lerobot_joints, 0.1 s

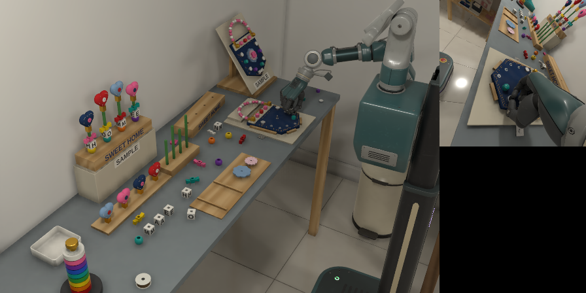R joints 53 83 -66 103 115 -55 -60, 444 -316 27, 1 0 -100, 41 91 0, 0, tips 18 36 106, 19 56 107, 6 44 74, -10 40 65, -21 39 59. Torso joints 622. Base. Camera -147 1460 1155, 38 -73 -57, -89 -46 0
{"j1.pos": 52.7, "j2.pos": 83.2, "j3.pos": -66.3, "j4.pos": 103.1, "j5.pos": 114.6, "j6.pos": -54.6, "j7.pos": -59.6, "grip.pos": 0, "thumb_x.pos": 17.7, "thumb_y.pos": 35.7, "thumb_z.pos": 105.7, "index_x.pos": 18.8, "index_y.pos": 55.9, "index_z.pos": 107.2, "middle_x.pos": 6.4, "middle_y.pos": 43.5, "middle_z.pos": 74.0, "ring_x.pos": -9.9, "ring_y.pos": 39.8, "ring_z.pos": 65.5, "little_x.pos": -21.1, "little_y.pos": 38.8, "little_z.pos": 59.4, "t1.pos": 621.8, "forward.pos": 0.0, "left.pos": 0.0, "turn_left.pos": 0.0}

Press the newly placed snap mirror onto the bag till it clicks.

{"j1.pos": 51.4, "j2.pos": 82.6, "j3.pos": -66.9, "j4.pos": 102.3, "j5.pos": 114.5, "j6.pos": -53.0, "j7.pos": -60.8, "grip.pos": 0, "thumb_x.pos": 17.8, "thumb_y.pos": 37.6, "thumb_z.pos": 104.3, "index_x.pos": 19.3, "index_y.pos": 53.1, "index_z.pos": 105.8, "middle_x.pos": 6.4, "middle_y.pos": 43.4, "middle_z.pos": 73.7, "ring_x.pos": -10.0, "ring_y.pos": 40.3, "ring_z.pos": 64.6, "little_x.pos": -20.8, "little_y.pos": 39.0, "little_z.pos": 59.1, "t1.pos": 621.8, "forward.pos": 0.0, "left.pos": 0.1, "turn_left.pos": 0.0}
